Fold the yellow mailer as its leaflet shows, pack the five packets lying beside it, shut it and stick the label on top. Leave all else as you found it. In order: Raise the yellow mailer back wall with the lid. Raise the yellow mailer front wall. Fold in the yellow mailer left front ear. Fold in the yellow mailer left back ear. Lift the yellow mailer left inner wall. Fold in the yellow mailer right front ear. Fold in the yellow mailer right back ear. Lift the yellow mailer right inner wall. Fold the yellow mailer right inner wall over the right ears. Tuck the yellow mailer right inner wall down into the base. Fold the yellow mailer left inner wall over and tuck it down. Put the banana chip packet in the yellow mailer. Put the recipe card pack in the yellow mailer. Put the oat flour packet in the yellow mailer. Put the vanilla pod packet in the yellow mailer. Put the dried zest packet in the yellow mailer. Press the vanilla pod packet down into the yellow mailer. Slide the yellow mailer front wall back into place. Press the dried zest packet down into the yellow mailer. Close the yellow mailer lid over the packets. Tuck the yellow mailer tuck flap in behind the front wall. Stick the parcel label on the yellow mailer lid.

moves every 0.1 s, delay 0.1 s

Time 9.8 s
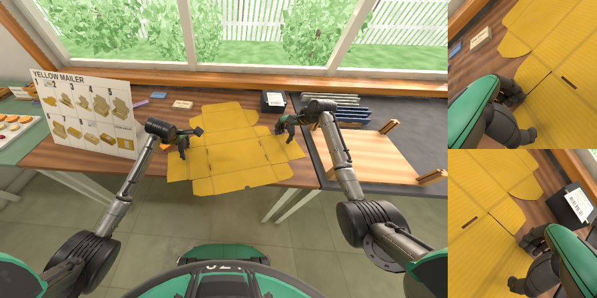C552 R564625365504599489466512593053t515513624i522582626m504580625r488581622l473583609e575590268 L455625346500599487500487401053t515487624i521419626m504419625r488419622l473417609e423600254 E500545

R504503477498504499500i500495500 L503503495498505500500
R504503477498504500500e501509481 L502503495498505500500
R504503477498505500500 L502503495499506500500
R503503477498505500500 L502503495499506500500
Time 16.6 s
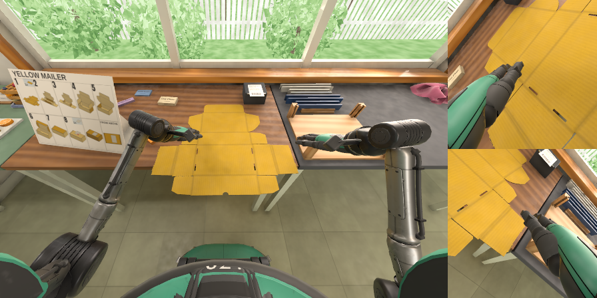C552 R570603318501599487484513598029t556604575i527643597m504653602r483642602l460623585e581599231 L460615335498599490465490407030t556396575i527357597m504347602r482355598l460377585e417598253 E500545

R514523560505468504500t501500500 L522514439510529492500t501500499
R514523560506468504500e507485546 L522515439510530491500
R513523558506469504500e502482550 L522515440509529491500t499500500
R512521553506472503500t499500500e499477550 L519517448507524493500t499500500
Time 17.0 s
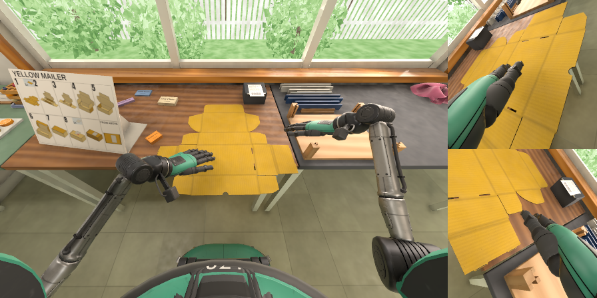C552 R576613343501600494440506580030t557603574i527643597m504653602r483642602l460623585e586593248 L470621309508600505428509431029t557396574i527357597m504347602r482355597l460377585e405597227 E500545

R510517545506477503500t498501500 L514522463504514496500
R508515539505480503500 L511527473502507498500
R506515534504482502500t500501500 L510528478501504499500
R499514522504489502500t500500499 L506524488
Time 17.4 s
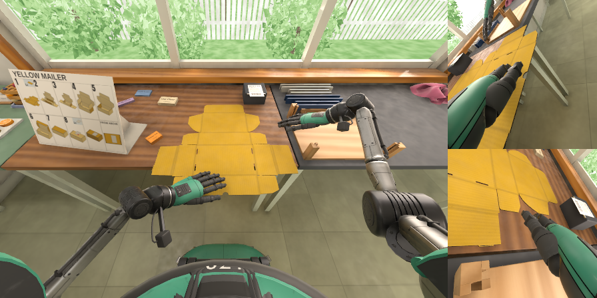C552 R580621363498600499417499555029t556604575i527643597m504653602r483642602l460623585e585582270 L476631294514599509417517447029t555396574i527357597m504347602r482355597l460377585e399591212 E500545

R491514509503497502500t501500500 L501520496500501499500e504501495
R488515503503500503500 L499518500
R488515503503500503500 L500518501
R488515504502500503500 L500518502m501501501
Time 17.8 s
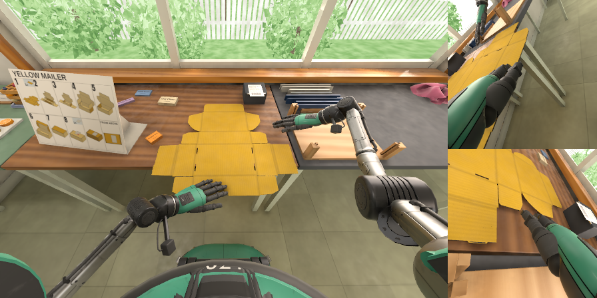C552 R577627367494600503414493550030t557603574i527643597m504653602r483642602l460623585e582578277 L477639292515598509416518448030t555396574i527357597m504346601r482355597l460377585e400591209 E500545

R489514504502500503500t498501500 L500517502
R494508502 L500510502
hold
R500499500t501500500 Lr500501502
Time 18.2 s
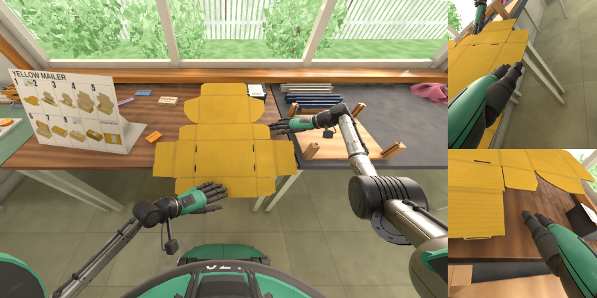C552 R573632369491599505414489550029t556604574i527643597m504653602r483642602l460623585e579579277 L477645293515598509416518448029t555396574i527357597m505347602r482354596l460377585e401592210 E500545

hold
Lr500502502
R494501502500500501500t499500500 Lr499500500
R480503507501500503500 Lr499500500
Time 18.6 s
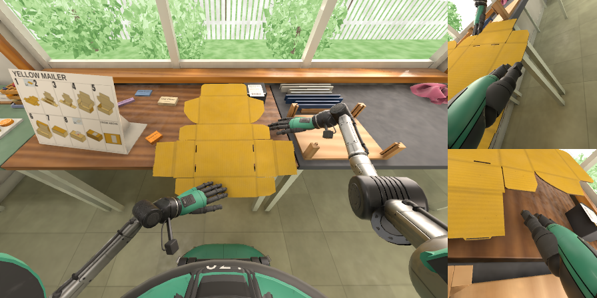C552 R573632369491599506414489550030t557604574i527643597m504653602r483642602l460623585e579579277 L477645293515598510416518448029t555396574i527357597m505347602r483355597l460377585e401592210 E500545

R469505510503500504500t499500500 Lr499502502
R465506511503500505500
R464506511503500506500
R464506512504500506500t499501500
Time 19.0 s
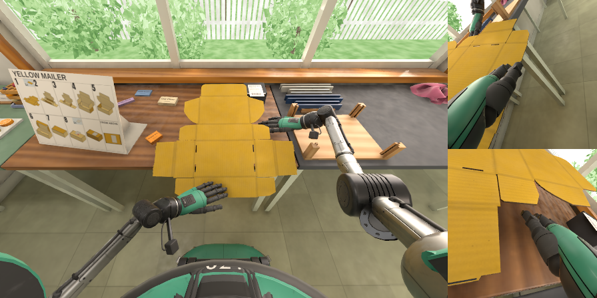C552 R560634373484598509415482549030t556603574i527643597m504653602r483642602l460623585e574580279 L477645293515598510416518448029t555396574i527357597m505347602r482355597l460377585e401592210 E500545

R464506512504500505500t501500500
R464506511503500505500t501500500
R470505509503500505500t500500501 L501496500500499501500r500502502
R484502505t499500500 L505484500500496501500
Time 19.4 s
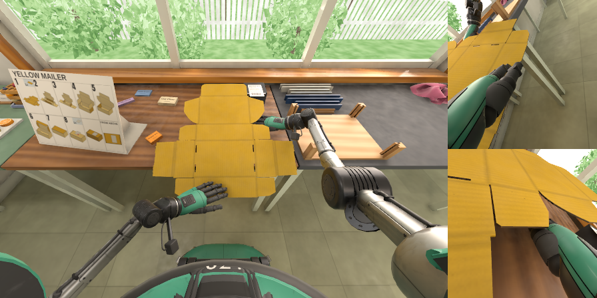C552 R544637379476596514417473548029t557604574i527643597m504653602r483642601l460623585e566579283 L477645293515598510416518448029t555396574i527357597m505347602r482355597l460377585e401592210 E500545

L509474501499494500500
L512470503499493500500r499500500
Rm501500501 L515471511499492501500r500499499
Rm501500500 L520477525498491502500
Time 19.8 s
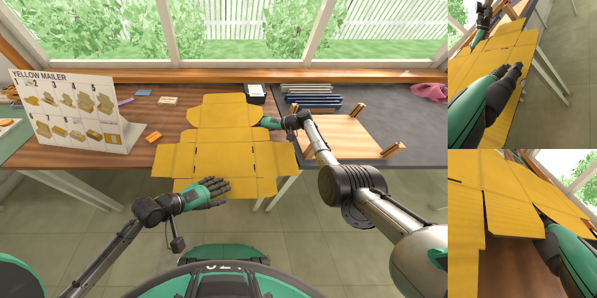C552 R542637380475596515417471548029t555604574i527643597m504653602r483642601l460623585e564578284 L481634294514599510421517441029t555396574i527357597m505347602r482356599l460377585e405594208 E500545

L523483536497491504500e543526533
Rt499500500 L523488540497492505500
Rt500500501 L520493537496493505500
L515501529495494505500e519506541
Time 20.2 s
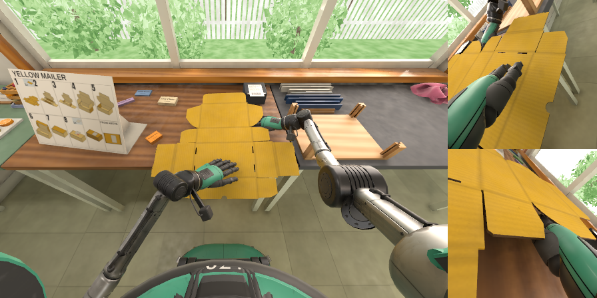C552 R542637380475596515417471548029t555604574i527643597m505653602r483642601l460623585e564578284 L490628309507600507429509430030t555396574i527357597m505347602r482356598l460377585e422603220 E500545

Rm500500501 L510509521496496504500e506501532
L505516512498498503500e501500516
Rt501500499m499500500 L502519504m499500500
L500522500
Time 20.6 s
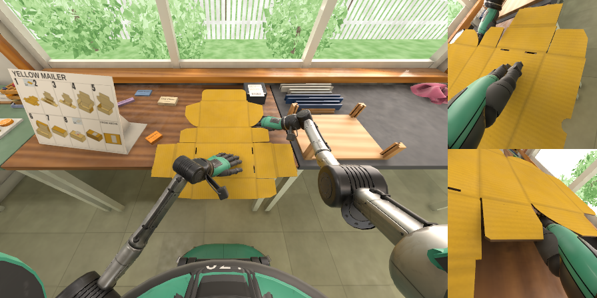C552 R542637380475596515417471548029t556604575i527643597m505653603r483642601l460623585e565578284 L494632317501600502433502426030t555396574i527357597m505345600r482355597l460377585e428605234 E500545

R499494499497500502500t501500499 L499522499m499502502
R495483497488500507500m500501499 L499518499m499502503
R492472494480501511500t499500500 Li500501502m499504506r500503503
R491467490478501512500t500500499 Li500501502m499506509r500503505
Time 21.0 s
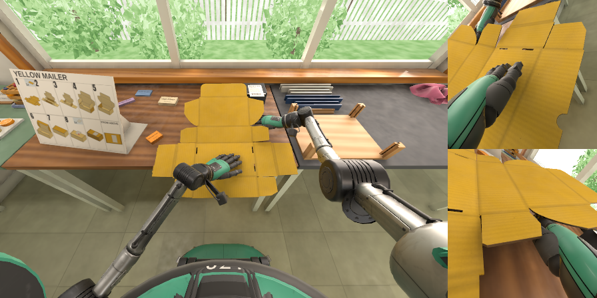C552 R540633378468595504419471552030t556604575i526643597m504654602r483642601l460623585e565576287 L494635318505600508433509426034t555396574i527356595m505339592r482350590l460377585e427605232 E500545

R490467487477500512500t501501499 Lr501505507
R490468485477500512500 Lm499510513r501507510
R490467483477500512500t502501498 L499513499m499512516r501509512
R491470477476499510500 Lm499513517r501510514
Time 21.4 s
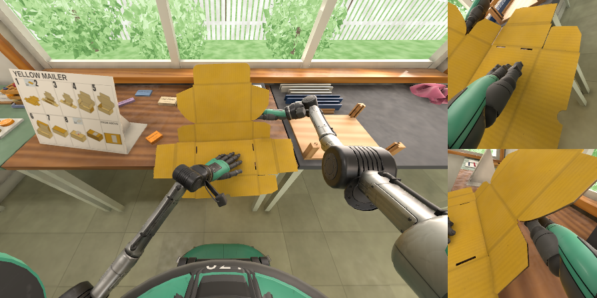C552 R535618370451583474425476561029t552605575i527643597m504654602r483642601l460623585e565569291 L495635318506599509434510426035t555396574i527355596m504338590r482348588l460377585e426605231 E500545

R493471473477498507500t504499498 Lm500513517r501511514
R494472470477497504500t503499499e505514489 Lm500514517
R494475467478495502500t504499500r500499500e506514488 Li500502503m501516518r502510511
R495482463481493501500t502499500r499503496e508517485 Lm501517518
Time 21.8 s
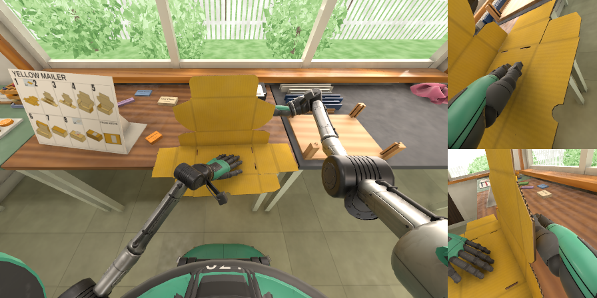C552 R531605357446564446424490565029t555605573i527643597m504654602r483642601l460623585e566574287 L495636318505600507433508426033t555396574i527355595m503342597r481354596l460377585e427605231 E500545

R496493462487492500500t502499500e510519482 Li500504504m502517518
R498508463495491499500t502499501e516518478 Li500505505m502518517r502509509
R499522466504489498500t500500501e519516477 Li500504504m502518517r502509509
R502532473513488498500r500503496e515514479 Li500502502m502518517r502509508
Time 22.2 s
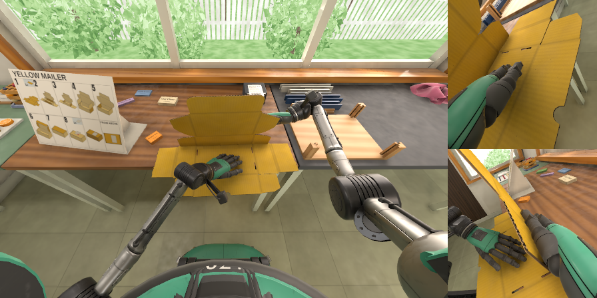C552 R530604340454557431417500555030t558603574i527643597m504654602r482642601l460623585e570582280 L495635318505600507433508426031t555396574i527357597m503344599r482356598l460377585e427605232 E500545

R503536480519489499500 Lm502518517
R501535485523490499500t498500501
R500528489520493498500t497500501r500503496 Lm502518517r502508508
R500515495511496498500
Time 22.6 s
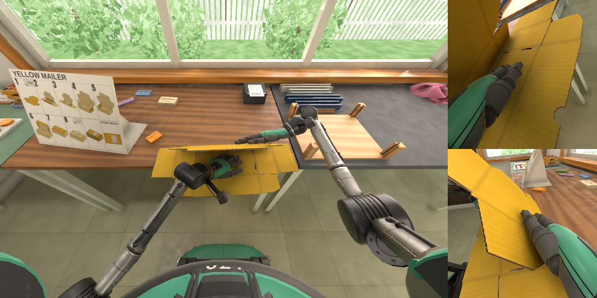C552 R531619332466576445409488540030t557603574i527644596m504654601r483643600l460623585e575588270 L495635318505600507433509426030t555396574i527357597m504345600r483357599l460377585e427605232 E500545

Rr499502496 Lm502519517
Rt499501500i500498502 Lm502519517r502507507
Rt500501500r499502496 Lm502519518r502506506
Ri500497503m500498502r499502496 Li499501501r501506506
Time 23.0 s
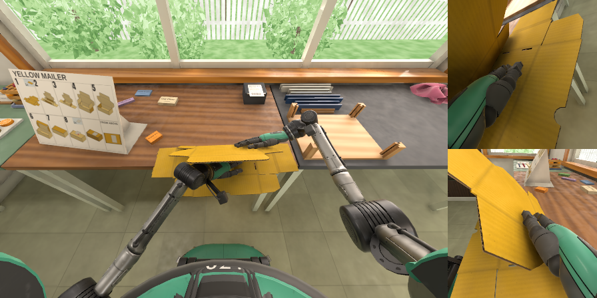C552 R531621331467580450408486537031t556604574i527645595m504655600r483644599l460623585e576590267 L495635318505600508433509426030t555396574i527357598m504346601r483357599l460377585e427605232 E500545

Rr499502496 Lm502520518r501505506
R503498506498502499500m501497503r499501496 Li499500500r501505505
R512489523498507499500t500500501r499502495 Lr501505505
R521486539501510500500i500497504r500501497
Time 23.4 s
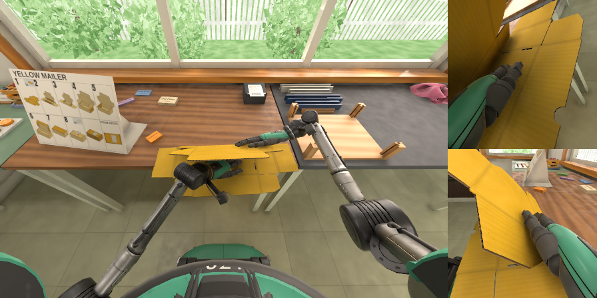C552 R532620333466579449409486540029t556604574i527644596m505653602r482645597l460623585e577589267 L495635318505600508433509426030t555396574i526357597m504345601r483357599l460377585e427605232 E500545

R527497546506510500500t501499500i500500501m500501500r500500501 Lm502521518r501504504
R531512543510509499500t498500500i500501499m499501499
R536523535513507498500t500499500 Lr501503503
R541527527515504498500t499500500m500501498 Li501500500m502522519
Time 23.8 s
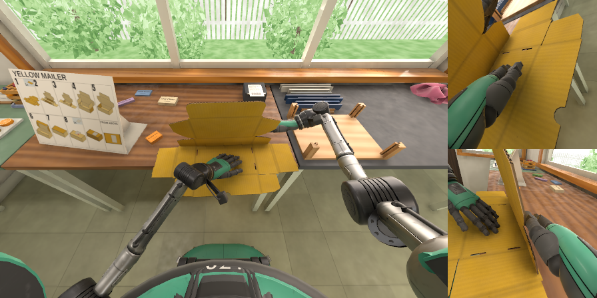C552 R544621352459584463416482551028t554604574i527643598m504653603r482645597l460623585e577581277 L495635318505600508433509426030t555396574i526357597m504346601r483357599l460377585e427605232 E500545

R547523520515503497500t501500501m500503497 Lr500503503
R551514512515503495500t500501500 Lr500502503
R550502502514504491500t501500500m500503497
R544491492512506489500m500501498 Lr500502502
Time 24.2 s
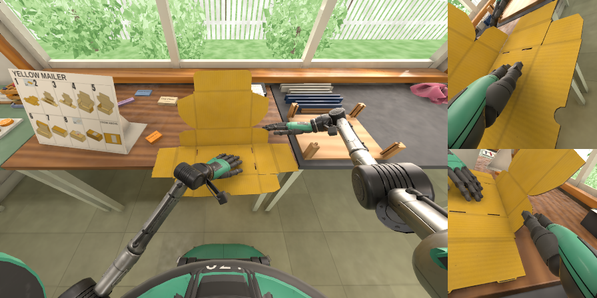C552 R565630359463592484417476551029t555604574i527643597m504654602r482645597l460623585e580574282 L495635318505600508433509426030t555396574i527357597m504346601r483356599l460377585e427605232 E500545

R528482483508506489500 Li500499500m502523520r500504504
R513477478505506489500m500502498 Lr500502502
R506475477503507489500m500501498 Lr500502501
R507470472503509487500 Li500500499m502524520
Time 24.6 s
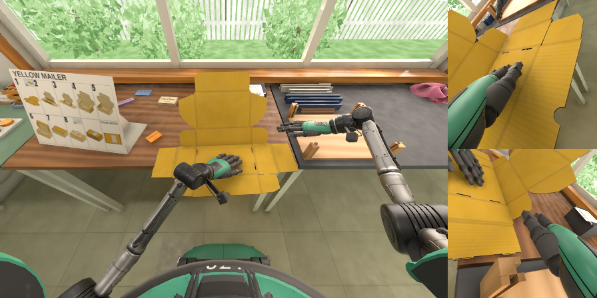C552 R576622352479598498419484556029t556604574i527643597m504653603r482645597l460623585e592582263 L495635318505600508434509426031t555396574i527356597m504345600r483356599l460377585e427605232 E500545

R509464466504510485500m500502498 Li500499499m502524521r500502501
R505473474503506489500m500503497 Li500501500m502525521r500503503
R501489490501502496500 Li500501501
Rm500502497
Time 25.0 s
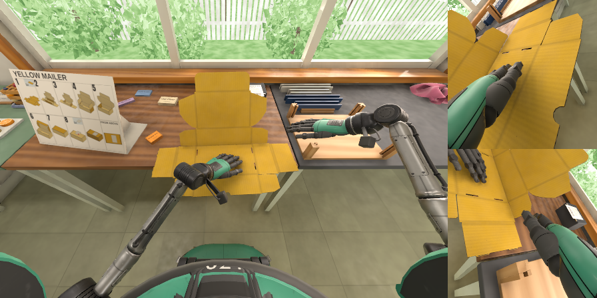C552 R579610340497600504424495564029t556604574i527643597m504654602r482645597l460623585e601583245 L495635319505600507434509426031t555396574i527356597m504345600r482356598l460377585e427605232 E500545

Lm503526522
Rm500499500
Rm500499501 Lr500502503
Rt501499500i500500501 Lm502526522
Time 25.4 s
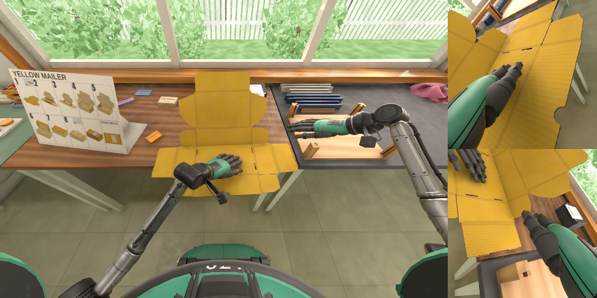C552 R579610340496600504424495565029t556604574i527643597m504654601r482645597l460623585e602583245 L495635318505600508433509426030t555396574i527357597m504346601r483357599l460377585e427605232 E500545

Rt516486508i498493508m500495505r501499501 Lm502527522
Rt523458526i496480518m500485513r502491509l502498503 Lr500500501
Rt506429542i495471522m500469520r504479517l505493509
Rt466411543i496473518m500466518r504472519l509484515 Lr499500500
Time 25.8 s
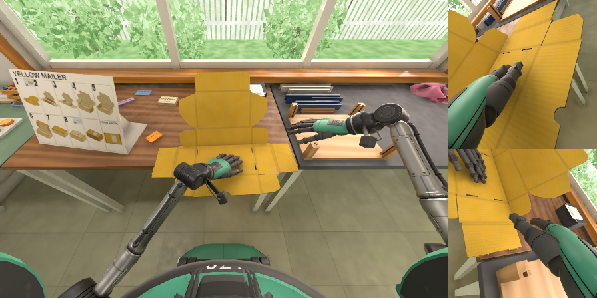C552 R579610340496600503424495564036t571590583i525635606m504648607r483643600l460622585e602583245 L495635318505600508434509426030t555396574i527357597m504346601r483356599l460377585e427605232 E500545

Rt444423525i498481510m500469510r503480512l510484514 Lr500503504
Rt454452507r502482508l506490508 Lm502528522r499500499
Rt477477498l503495503
Rt488492498l501498501
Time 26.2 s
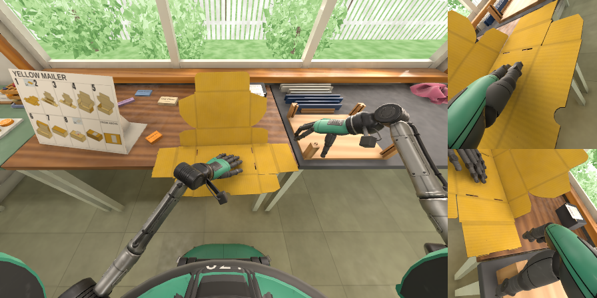C552 R579610340496600503424495564096t524493625i521604625m504607625r487611620l471606601e601583245 L495635318505600508434509426030t555396574i527357597m504346601r482356599l460377585e427605232 E500545

R491501500t492505500i500496500m499495500r500493501l501497502 L497510496
R469504497t495512501i500491500m499490500r500489500l501495503 L499504498r500499499
R450507495500499500500t498511501i500491500m500487501r500488500 L501498501
R442507494500498500500t500505500i500494499m500489500r500489500 L502494502e500498521
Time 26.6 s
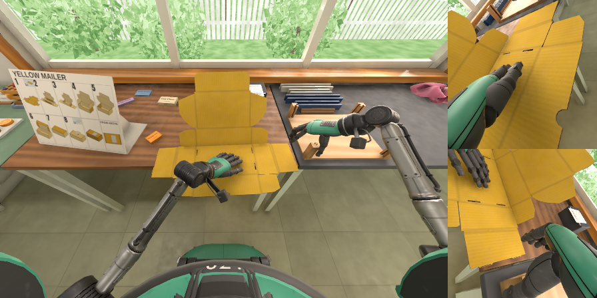C552 R570611339496600503424495564085t515498625i521595627m504600625r488600622l472599605e600584244 L495634319504600506433508426028t555396574i527357597m504350605r482355597l460377585e427605232 E500545

R442507495500496500500t500504500i500499499m500495500r500495500l500497501 L499491493496501502500m502523516r501500500e489497513
R443507496500494500500t500502500m500500499r500497500l500496502 L492489472499501499500e479496484
R443508497500491500500t500516500i500492500m500497500 L486490453502502496500m501508505
R443508499500485499500t500503500i500498500m500499500 L484496445505504495500m500499500
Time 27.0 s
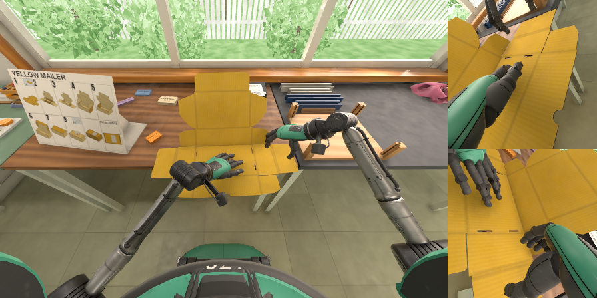C552 R545615337496600502419496559075t515503625i521592625m504593625r488592622l472594607e594589246 L494628311506600506433509426017t555396574i527357597m506371621r483355597l460377585e423604232 E500545

R445509503500479499500t500498499m500498500 L485504443505507493500m499481487
R452508508500474499500i500503500 L488509443503509491500m498478483
R456508510499472498500 L491512444501509489500m498483485
R451507508499474498500t500498500 L496515445499508487500m499492492
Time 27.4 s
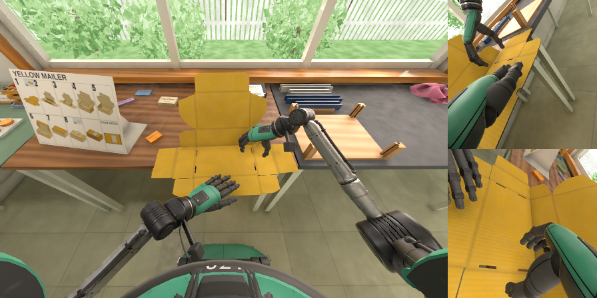C552 R523618340499600501404498529071t515504624i521590625m504590625r488592622l472593608e584590260 L489630288518598512427522435027t556396574i527357597m505352608r483355597l460377585e405594211 E500545

R454508505499480499500 L499520454498507487500m500497496
R475513502500490500500 L500527474498504490500
R494519500 L501532492499501493500
R501522499 L503534498500500495500
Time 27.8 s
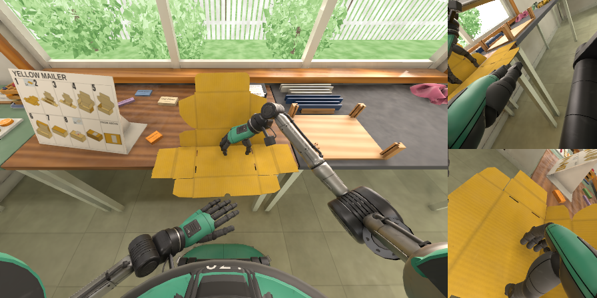C552 R509623342501600500400501505073t515503624i521590625m504590625r488592622l472593608e572588272 L489640273535593508427533440030t555396574i527357597m505347602r483355597l460377585e391581205 E500545

R501518500 L502529498500500496500
R502514500m500501501 L500516499
Ri500501500
Rm500502501 L500500502500500500500
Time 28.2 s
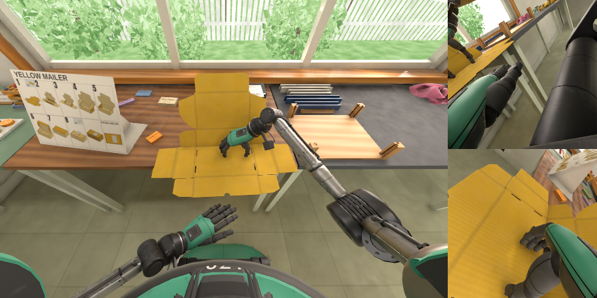C552 R508626343498600501400498505072t515502624i521589625m504589625r488592622l472593608e571589272 L490650273540591509428537441030t555396574i527357597m505347602r483355597l460377585e390583211 E500545

Rt500501501i500502500
Rt500502501i499503500 L500500505500499500500
Rm499503501 L500500513500497500500
Rm499504501 L501500520499495500500
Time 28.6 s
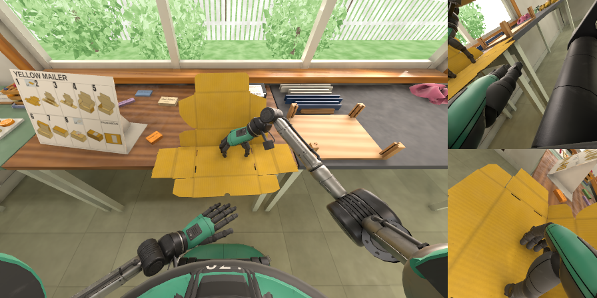C552 R508626343499600501400499505072t515502625i521589625m504589625r488592622l472593608e571589272 L490650274539591510429537440030t555396574i527357597m505347602r483355597l460377585e390583211 E500545

Ri499503500 L502500523499494500500
Rt500502500i499504500m499504502 L502495521502495502500
L500486516506497507500
Rm499505502 L498479512508498510500
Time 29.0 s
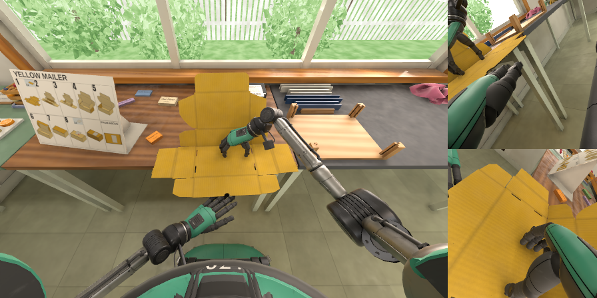C552 R508626342499600501400499505072t515503625i521590625m504590625r488592622l472593608e571589272 L490648283536592514433536435030t555396574i527357597m505347602r483355597l460377585e396587209 E500545

L498475510507498509500
Ri500499500 L500473509504498506500
Rm499506502 L501472510502497504500e516504488
Rt499503500i501498500 L501474512500497503500e517507494
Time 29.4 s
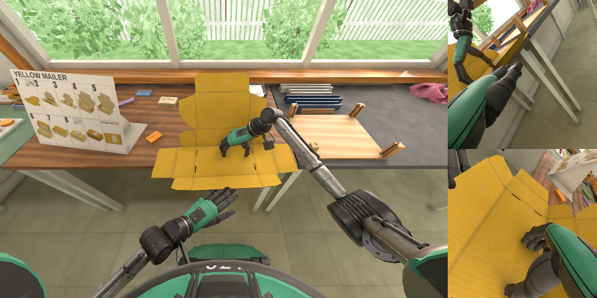C552 R508626342498600501400498505074t515502624i520592625m504589625r488592622l472593608e571589272 L489638286525594522431534436030t555396574i527357597m505347602r483355597l460379587e403589201 E500545

Rm499507502 L501475517498497503500
L501477521497497504500r499499499
Ri500499500 L501480524496497504500r499498498l499496495
Rm499507502 L500485527496497505500
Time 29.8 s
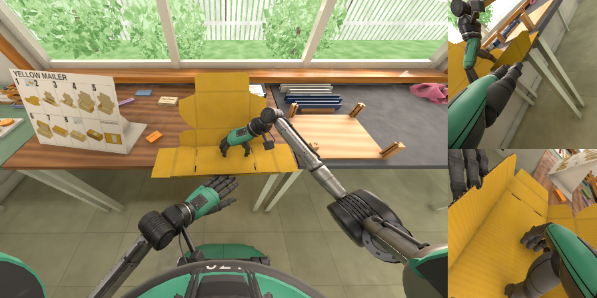C552 R508626343498600502400498505073t515502624i521591625m504590625r488592622l472593608e571589272 L489629292519596519433527431030t555396574i527357597m505347602r484358601l462380588e410593201 E500545

Rt499503501i500499500 L500490530495498506500r498496495l498496495
Rm499507502 L499496530494498506500
Rm499508502 L499503530493499505500r495495494l499499500
L499506526494500504500l500501502
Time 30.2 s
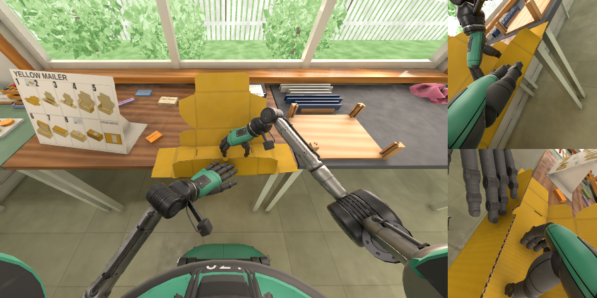C552 R508626343499600502400499505072t515503625i521591625m504590625r488592622l472593608e571589272 L488625303510599512433516427030t555396574i527357597m505347602r486357599l460376583e418601214 E500545

L499505515r494497497
Rt500503500 Lr494498498
Rm499508502 L499503503499499501500
Lr494499498
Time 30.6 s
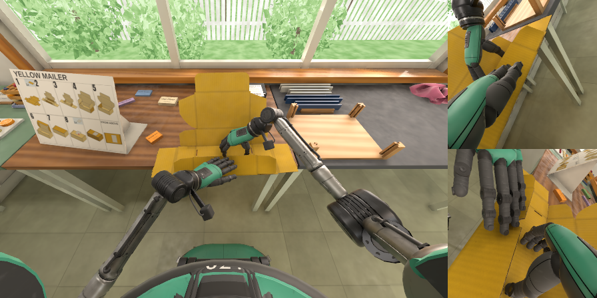C552 R508626343499600502400499505072t515503625i521591625m504590625r488592622l472593608e571589272 L488626308508599509432512427030t555396574i527357597m505347602r484352595l460377585e420603222 E500545

Rm499508502 Lr494500499
Rt500502500
Rm499508502 Lr494501501
hold
Rt500502500m499509502 L497500501r494501500
L489490498497499501500
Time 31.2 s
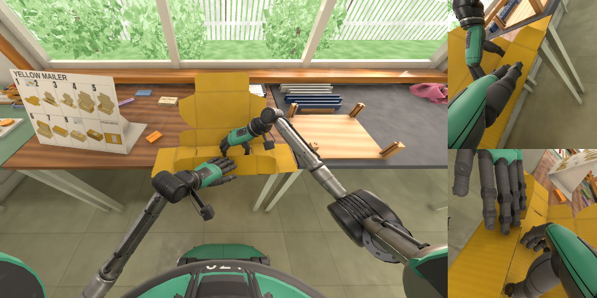C552 R508626343498600502400498505072t515503624i521591625m504590625r488592622l472593608e571589272 L488626308507599510432512427030t555396574i527357597m505347602r482353595l460377585e420603222 E500545

L481478496496499502500r495501499
L474470495495499503500m498501501r498502502
L466466497495499503500r499503503e488496509
L459466501496499502500m499500501r504501503e485495510
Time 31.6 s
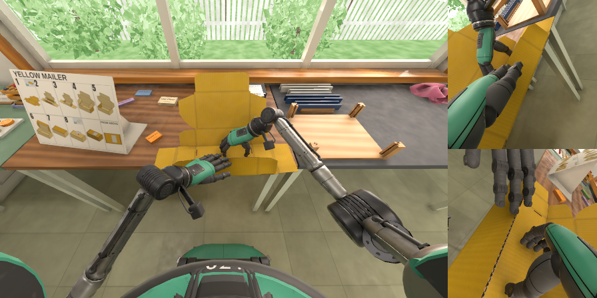C552 R508626343498600502400498505072t515503624i521591625m504591625r488592622l472593608e571589272 L481617305505600507433508426030t555396574i527357597m505347602r477354595l460377585e416602223 E500545

L453469505496498502500r505501502e483494511
Rm499509501 L448474508496497502500e482493510
Rt499501500 L445477509497497502500e482492506
L444479509498497502500e483492505
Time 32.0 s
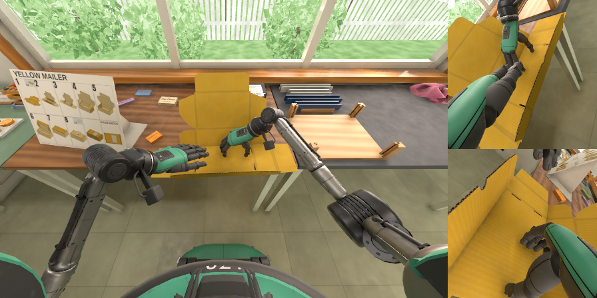C552 R508626343498600502400498505072t515503624i521591625m504590625r488592622l472593608e571589271 L461603306502600502435503424030t555396574i527357597m504347602r481356598l460377585e409599227 E500545

L453483508498497501500
L474492505m500500499
hold
Rm498510501
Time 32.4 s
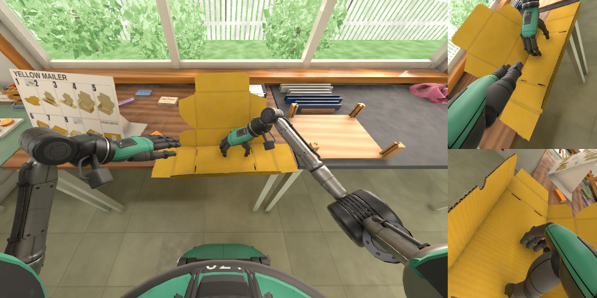C552 R508626343498600502400498505072t515503624i521590625m504590625r488592622l472593608e571589271 L443596308501600501438501422030t555396574i527357597m504347603r482356598l460377585e404597228 E500545

hold
Rm498510502
hold
L499501504
Rt499501501 L499502505
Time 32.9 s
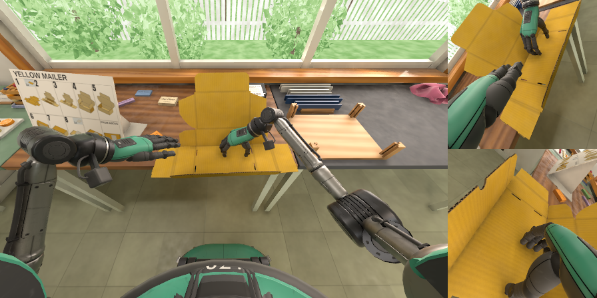C552 R508626342498600501400498505072t515503624i521591625m504591625r488592622l472593608e571589271 L443596308500600501438501422030t555396574i527357597m504347602r482356598l460377585e404597228 E500545

hold
L500501502
hold
hold
